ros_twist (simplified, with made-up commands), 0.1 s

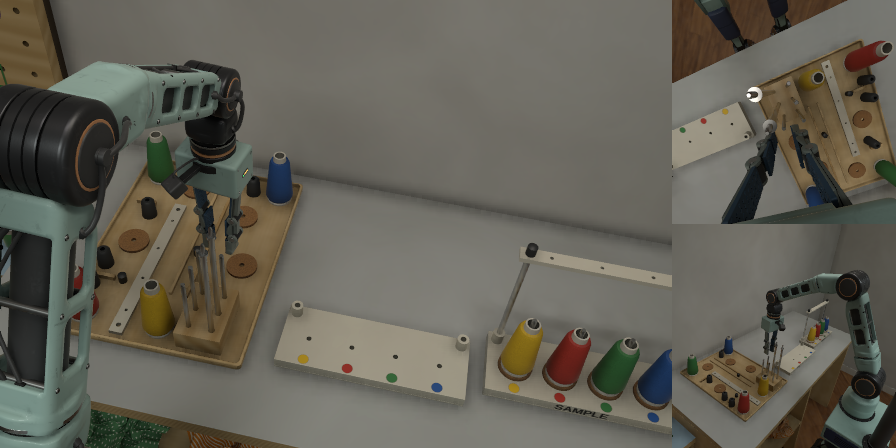R 510 -24 199, -1 0 -100, 13 99 0, 27. Base. Camera -209 -309 1028, 69 10 -72, 20 -98 6

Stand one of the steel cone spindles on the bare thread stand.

twist: {linear: {x: 0.005, y: 0.003, z: -0.009}, angular: {x: 0.00, y: 0.00, z: 0.03}}
gripper: {position: 0.027}
cmd_vel: {linear: {x: 0.000, y: 0.000}, angular: {z: 0.00}}
